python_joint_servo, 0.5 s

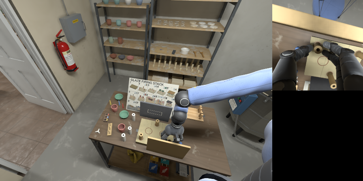R joints 84 63 -121 130 -62 -18 80, 428 -339 92, -11 6 -99, 34 94 2, 30, tips 0 -27 177, 15 26 178, -15 25 178. Torso joints 906. Base. Camera 136 -30 907, 71 -18 -68, -25 -97 0
arm.servo_j([1.461, 1.102, -2.114, 2.261, -1.079, -0.309, 1.404])
arm.gripper.move(0.030)
arm.move_thumb(0.000, -0.027, 0.177)
arm.move_index(0.015, 0.026, 0.178)
arm.move_middle(-0.015, 0.025, 0.178)
torso.move(0.906)
base.move(0.000, 0.000, 0.000)

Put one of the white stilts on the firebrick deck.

arm.servo_j([1.585, 1.048, -2.056, 2.342, -1.195, -0.197, 1.570])
arm.move_thumb(0.000, -0.026, 0.177)
arm.move_index(0.015, 0.026, 0.179)
arm.move_middle(-0.015, 0.026, 0.178)
torso.move(0.907)
